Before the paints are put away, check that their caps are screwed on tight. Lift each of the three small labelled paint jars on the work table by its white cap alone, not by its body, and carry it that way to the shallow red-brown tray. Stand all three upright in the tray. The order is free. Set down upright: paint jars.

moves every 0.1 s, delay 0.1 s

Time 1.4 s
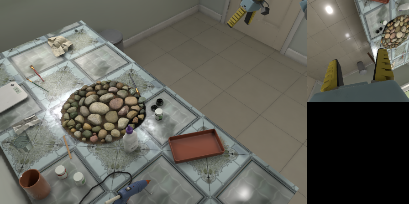C549 R599654500473596507418480447092e654613459

hold
B501500501
B503500503
B506500507
B510500511
B514500514
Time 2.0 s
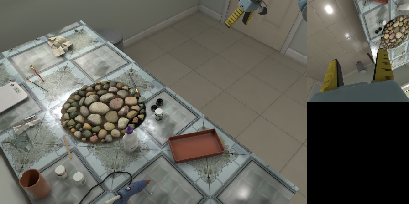C549 R596654500472596506419480445092e652613459

B517500517
B520499521
B524498524
B527498527
B531498530
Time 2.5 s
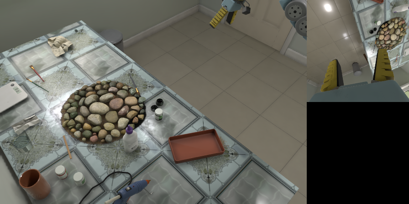C549 R576654500472596504423480439092e637613463

B534497533
B538495536
B541493538
B544492541
B547490543
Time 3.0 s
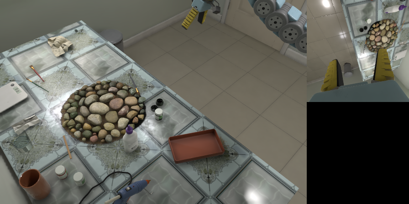C549 R543654498472596500432480429092e609613470

B551487546
B554484548
B556482550
B558479551
B559475553
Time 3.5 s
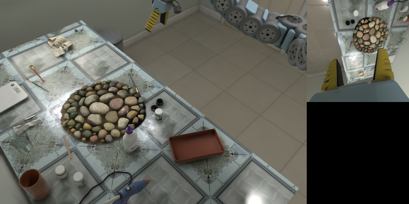C549 R500654494472596495446480418092e571613478

B560472554
B561469555
B561465556
B561461557
B560458558
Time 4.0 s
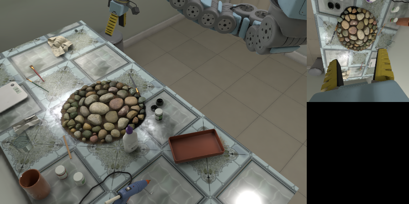C549 R456654487474596490465480409092e529613486

B559455558
B557453558
B555451558
B552448558
B548446557
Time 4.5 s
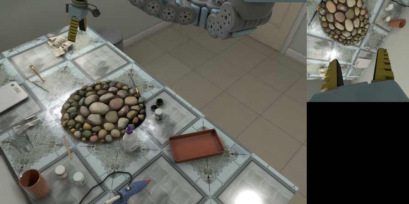C549 R416654477477596484486480403092e487613491

B545446556
B542445555
B538445554
B535446553
B531446552
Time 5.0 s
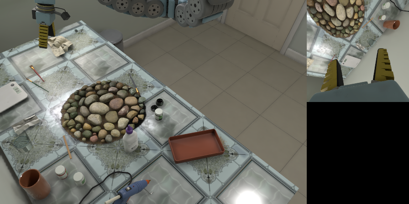C549 R389654466481596479507480402092e454613494

B527447550
B524450548
B521452546
B518454544
B515457541
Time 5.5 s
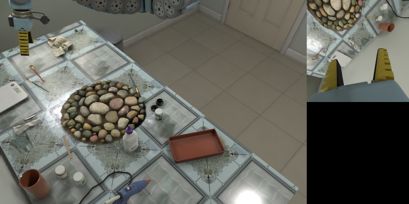C549 R373654454485596476525480405092e431613493

B512460539
B510463536
B508466534
B507470531
B506473527
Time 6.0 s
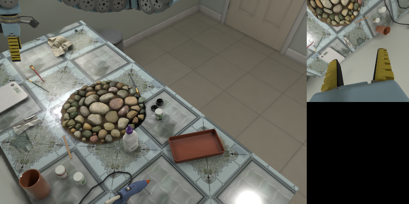C549 R367654444489596474538480410092e417613492

B503476524
B502479521
B503483518
B502487514
B501490511
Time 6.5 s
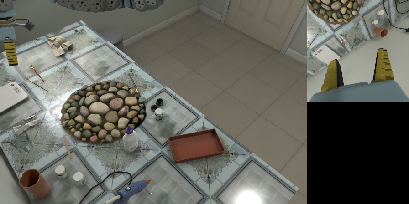C549 R365654438491596473546480413092e411613490

B500493508
B500496504
hold
hold
hold
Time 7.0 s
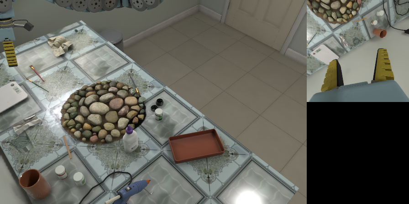C549 R365654437491596473547480414092e410613489

hold
hold
R498507492499507500467e503500498
R496515483499515500500e507511485
R497518481499517500500e511525473
R498517481498517501500e513529469
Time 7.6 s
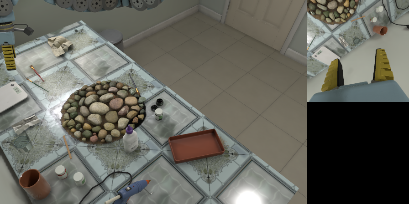C549 R364657434489596474538480410080e411615486

R497518482498518500500e514525472
R498521479497520500500e514524471
R498528474495525499500e518529468
R500533469494529498500e520530466
R501533468493530498500
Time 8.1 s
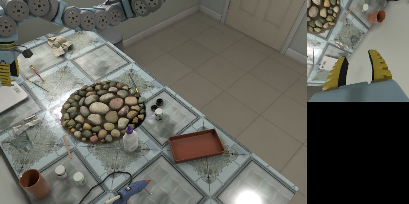C549 R363669422480594474501474404060e418630470

R504535469492530498500
R505535470491530497500
R508535470490530496500
R510535472490530496500
R514537473490529495500
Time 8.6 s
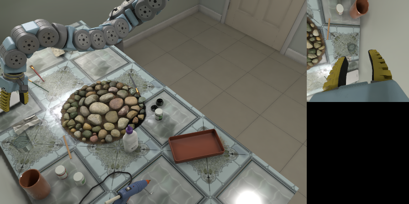C549 R365688405472592474448462423060e428646454

R516537475489528494500
R518537475489528493500
R520538478489528493500
R522535478488528493500
R524536481488528491500
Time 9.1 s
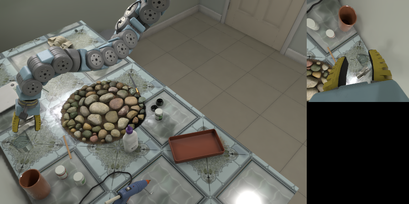C549 R375710390469590471411461475060e443666441

R525535482489528491500
R527535484489527491500
R529536486489527490500
R529534488489527489500
R529532489489525490500
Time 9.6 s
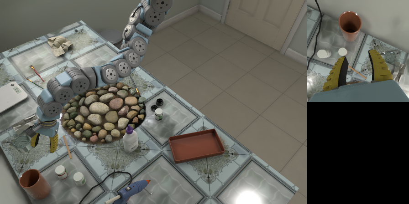C549 R389730381469590469407479532060e456679437

R527530492491523491500
R521524494493519492500
R514517496495513494500
R508512499497508496500
R503505499
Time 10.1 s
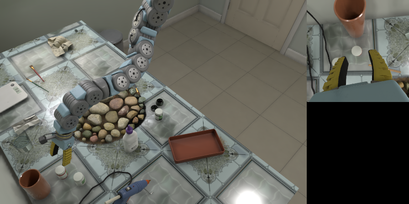C549 R401743378471590467423499564060e464686436

hold
hold
hold
R497509496
R494518493
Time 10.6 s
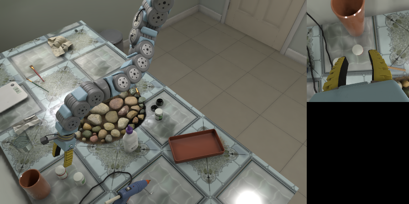C549 R401746377471590466424500565060e463687436

R492521492
R494521491
R493517492
R495515494
R497511496
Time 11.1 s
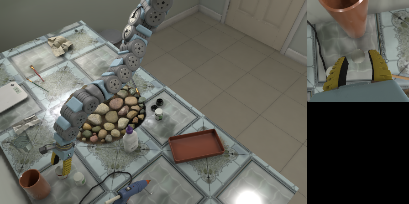C549 R398756373471590467424500565060e454688437

R497507498
R500505499
R500502499
hold
hold
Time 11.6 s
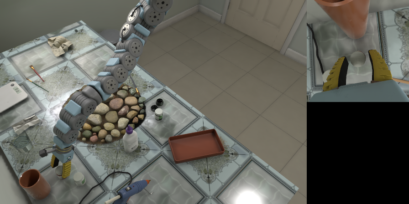C549 R397759372471590466424500565060e450688437

R500499500500500500460
R500499500500500500460
R500500499500500500460
R500501500500500500460
R500501500500500500490
R501502501500500500490
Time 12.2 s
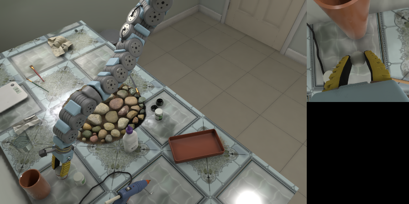C549 R397758372471590466424500565036e450688437

R501501501500500500490
R501501500500500500490
R500502500500500500490
R500502500500500500490
R500502501500500500490
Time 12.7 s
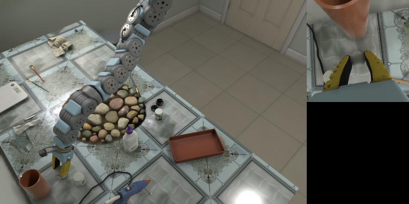C549 R397758372471590466424500565036e451688437

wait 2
R501500501e498497501
R501494501e498491501
R500485500e498484500
R498478499e500480500
R499475500e501479499
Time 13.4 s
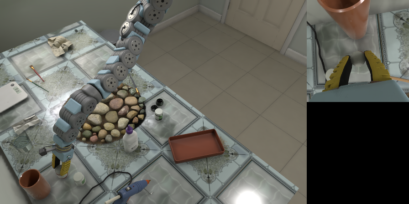C549 R397754372471590466424500565035e451682437

R500478500e501480500
R500481500e500482500
R500484500e500484500
R500485500e500485500
R500485500e500485500
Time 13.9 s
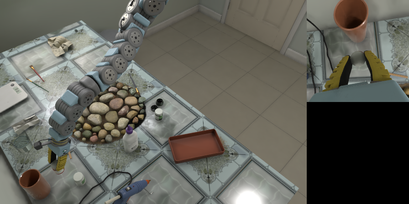C549 R397743372471590466424500565035e451674437

R501485500e500484500
R501484500e500483500
R500485500e499484500
R499489500e498486500
Re498492500
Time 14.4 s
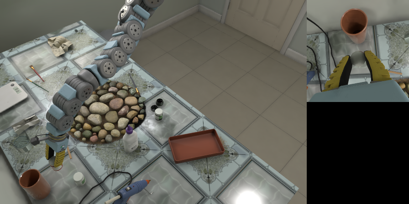C549 R397735372471590466424500565035e451665437

hold
hold
R500499500
hold
hold
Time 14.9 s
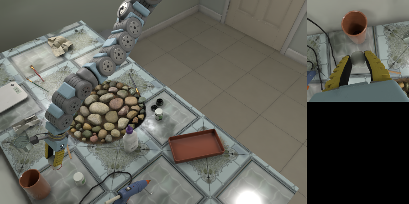C549 R397734372471590466424500565035e450663437

R504487500
R511476500500499500500
R525474499500497500500
R535475499500495500500e543494494
R546481501501494500500
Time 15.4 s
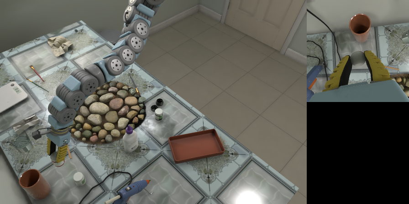C549 R404724372472589464422500562035e459662436

R550486502501493500500
R554492503501492500500
R554496505501491500500
R555498505501490500500
R554499505501490500500
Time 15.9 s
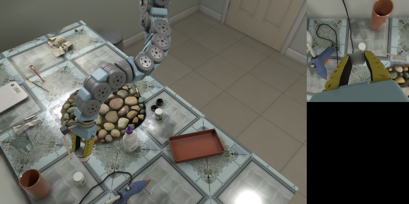C549 R432718373478589461413501550035e489660433

R555500506501490500500
R555500508501490500500
R554501509501490500500
R553501509500489500500
R554500510500489500500
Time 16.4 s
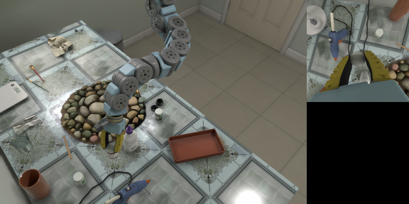C549 R461718377486589457405500532035e515658437

R555500512501489500500
R553501512501489500500e535508521
R548501512501490500500e529515523
R547500512500490500500e524520526
R548499512500490500500e522518528
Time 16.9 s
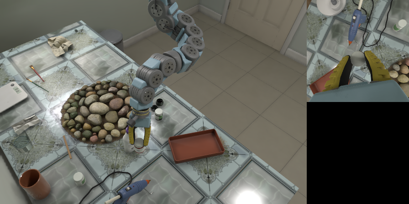C549 R492719384495590456401500511035e538663451

R549500513500490500500e520517530
R550501514500490500500e520513531
R551505517500490500500e523505531
R550510518500490499500
R549516518500490499500e518506532
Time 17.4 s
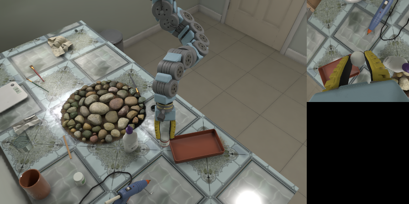C549 R517720392502589455400500494035e548668465

R544523517500491500500e510516532
R536529515500492500500e505518527
R525534511500494500500
R515533507500495499500
R507524503
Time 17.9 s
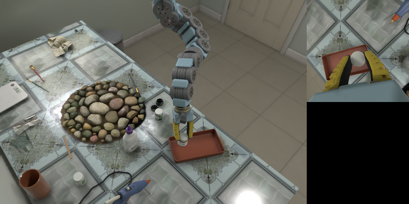C549 R537735399509590457402500480035e554675479

R501515501500498500500
R499507500
hold
hold
R500510500
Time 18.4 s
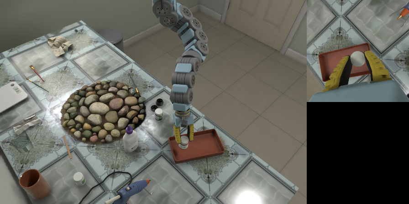C549 R537741400510590457403500477035e553679481

R500522500
R500525500
R500523501
R500520501
R499516500
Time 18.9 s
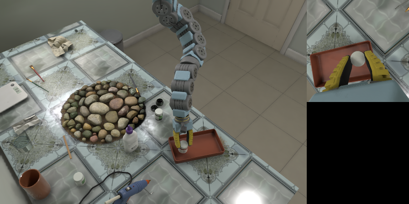C549 R538753400510590457403500477035e551684481

R499512499
R500509500
hold
R500502501
R500502501500500500500
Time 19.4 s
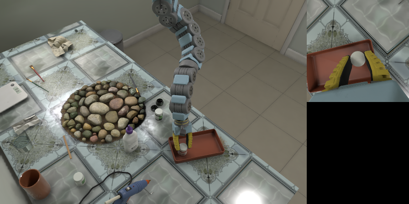C549 R538757400510590457403500477035e549687481

hold
R500502501500500500528
hold
hold
hold
hold
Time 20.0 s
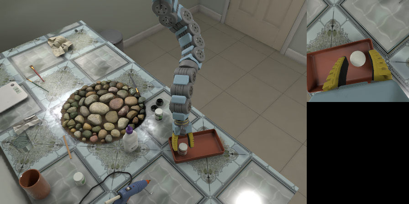C549 R538758400510590457403500477059e549687481

hold
R499487499
R497473497500501500500
R493462492500503500500
R487456487500505500500e505477485
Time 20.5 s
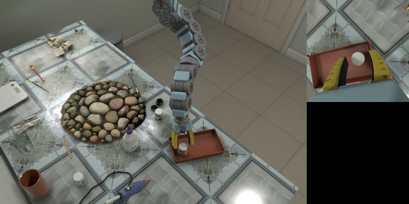C549 R537750399510589456402500478059e550684481

R480458480501506500500
R473464475501508500500
R466471471500509500500
R462479471500509500500
R458485470500509500500
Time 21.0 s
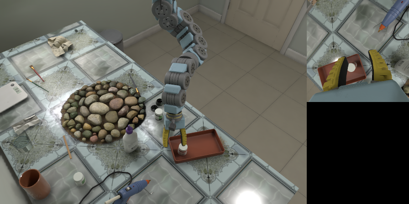C549 R520729385503589455400500494059e546675464

R456491471501509500500
R454496474501509500500
R452496474499510500500
R451499479499510500500
R449499482500510500500
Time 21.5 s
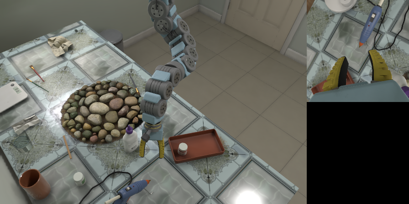C549 R494727371495590456401500512059e529675447

R448498484500510500500e466497478
R448500488500510500500e466497481
R448501492500510500500
R447500493500510500500
R447500497499510500500
